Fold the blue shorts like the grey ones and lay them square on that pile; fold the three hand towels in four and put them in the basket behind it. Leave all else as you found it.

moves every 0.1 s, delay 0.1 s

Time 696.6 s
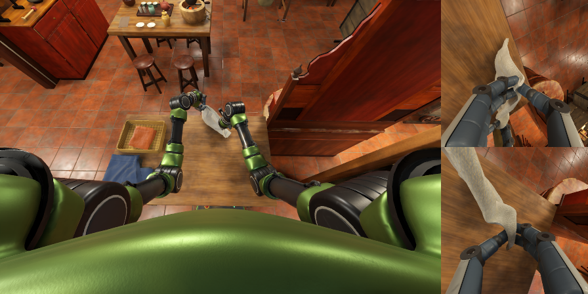C566 R514694372521589541582461543000t500487645i512501647m488502645e545645277 L473676395521591535545459580000t500513643i512499645m488498646e448645277 E500566

R485519471498502503500 L484525472
R485518471498502503500 L484525472
R485518470498502503500 L484525471
R486518470498502503500 L483525471
R486519471498503503500 L484525471
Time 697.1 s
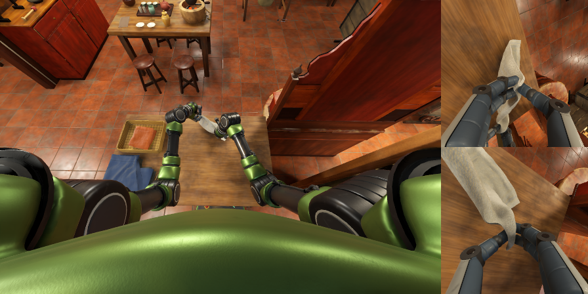C566 R508702360519591538584465541000t500487645i512501647m488502645e546648268 L466687384521591535544459580000t500513643i512499645m488498646e446649265 E500566

R486519471498503502500 L484525472
R486519471498503502500 L484525472
R486519471498502502500 L484525472
R486518471498502503500 L484526471
R485518471498502503500 L484525471
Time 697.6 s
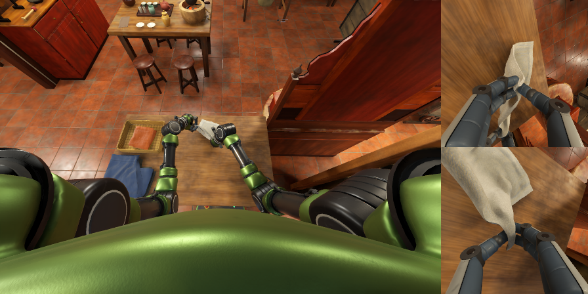C566 R501710348518592534587469539000t500487645i512501647m488502645e548650260 L459699371521591535544459580000t500513643i512499645m488498646e445651251 E500566

R485518471498503503500 L484525472
R486519471498503503500 L484525472499500500500
R486519471498503503500 L484526472
R486519471498503503500 L484525472499500501500
R486519471498503503500 L485525471499500501500
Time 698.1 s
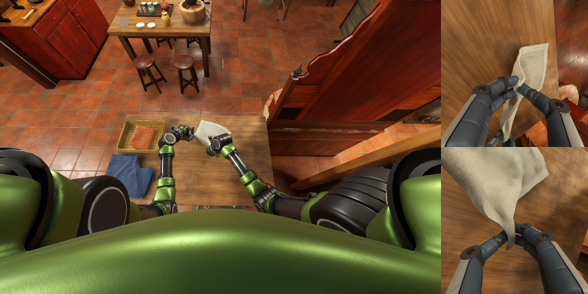C566 R495718336516594531590473536000t500487645i512501647m488502645e550651254 L452710360521592534545460580000t500513643i512499645m488498646e446651243 E500566

R486518471498503503500 L484525471
R486518471498503503500 L484526471
R485519471497503502500 L484526472499500501500
R485519471497503503500 L484525472
R485518472498504503500 L485525472
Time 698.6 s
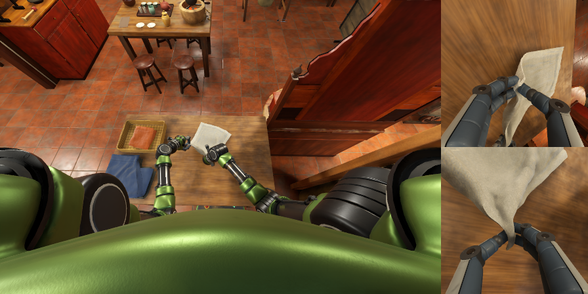C566 R489726325514595527592477532000t500487645i512501647m488502645e552651251 L445720349520592533545461580000t500513643i512499645m488498646e448651237 E500566

R486518471498504503500 L485525472499500501500
R486518471498503503500 L485525472499499501500
R486518471497503503500 L484525471498499501500
R485518471497503503500 L485525471
R485517472497503503500 L484525472498500501500
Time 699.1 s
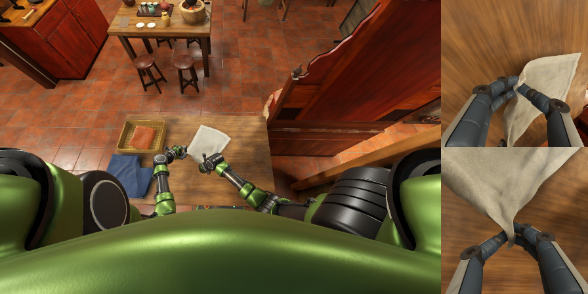C566 R483733314512596523594481529000t500487645i512501647m488502645e553651249 L439730339519593531545463581000t500513643i512499645m488498646e450650233 E500566

R485518471497503503500 L485525472
R486517472497503503500 L485524472498500501500
R488514475498503502500 L488521475
R490511481498503502500 L490516480499500501500
R494506488 L494510488
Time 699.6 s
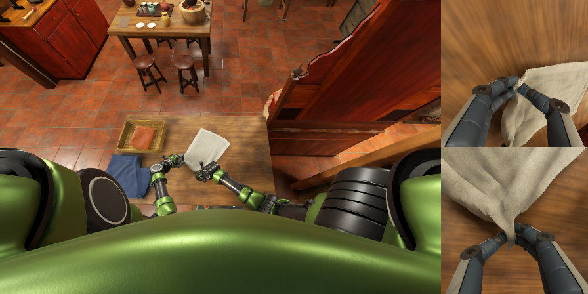C566 R478740303510598519596485525000t500487645i512501647m488502645e553651248 L433740328519594530545465582000t500513643i512499645m488498646e453650233 E500566

hold
hold
hold
L501499499
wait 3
L501499499
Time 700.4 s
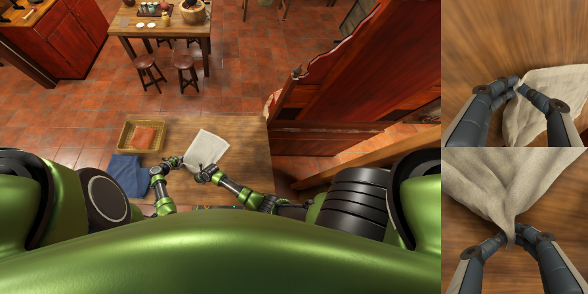C566 R476742301509598518596486524000t500487645i512501647m488502645e552651248 L432742326518594529546466582000t500513643i512499645m488498646e454650233 E500566

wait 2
R500500498t500529483i500478486m500481488 L500499498t500477487i500519488m500519488
R500500497t500511494i500499496m500499497 L499499497t500493496i500500497m500500497
R500499495t500489500i500522500m500521501 L499499496t500513502i500477501m500478501
R500499495t500480501i500525500m500526501 L499499495t500521503i500475501m500475501
R500499495t500476502i500531500m500530501 L499499495t500524504i500469501m500470501
R500499495t500485501i500520500m500518500 L498499495t500515501i500481500m500482500
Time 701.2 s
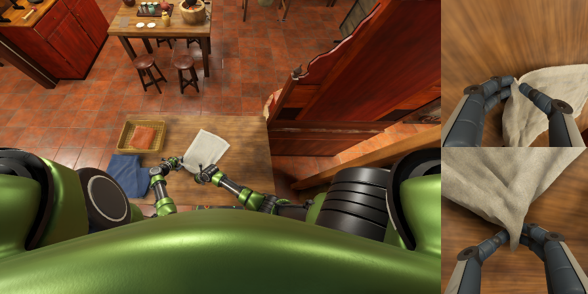C566 R476742300509598518596486524018t500480644i512515646m488516646e553651248 L432742325518594529545466582019t500521644i512485646m488484646e454650232 E500566

R500499495t500495500i500509500m500508500 L498499496t500505500i500491500m500492500
R500499495m500501500 L498499496
R500499495t500501500m500499500 L498499496t500498500m500501500
R500499495 L499499496
R500499495 L499499496t500499500
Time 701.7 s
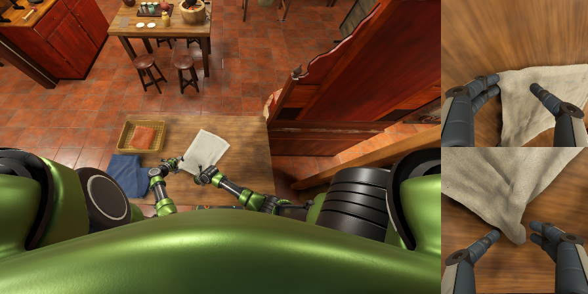C566 R476741299509598518596486524049t500466645i512533646m488533646e553651248 L431741323518594529545465582050t500534645i512467646m488467647e455650232 E500566

R500499495 L499499496
R500499495 L498499495
R500499495 L498499495
R500500495 L498499495
R500500496 L499499496
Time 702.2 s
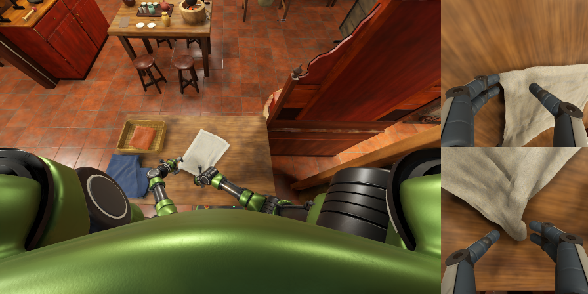C566 R476741297509598518596486524049t500467645i512532646m488533646e554651247 L430741322518594529545465582049t500533645i512468646m488468647e456650232 E500566

R500500497
L500499498
hold
hold
R501491500499498500500 L501493500498500501500
R503484503498497500500 L502487503497500503500
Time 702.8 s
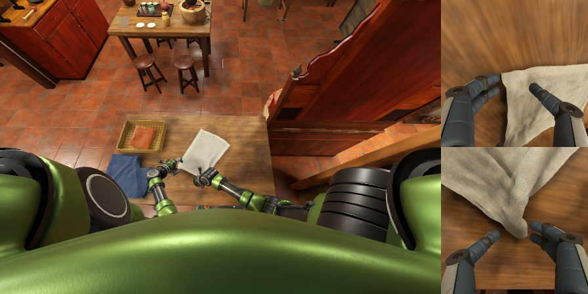C566 R476741296509598518596486524049t500467645i512532646m488533646e554651247 L430741321518594529545466582049t500533645i512468646m488468647e456650232 E500566

R505480510496493501500 L505483510494500504500
R508481517495489501500 L509483517493499505500
R510485523494486501500 L512486525492498505500
R511489527494483500500 L514489529492498505500
R511492530494482500500 L515491532492498505500
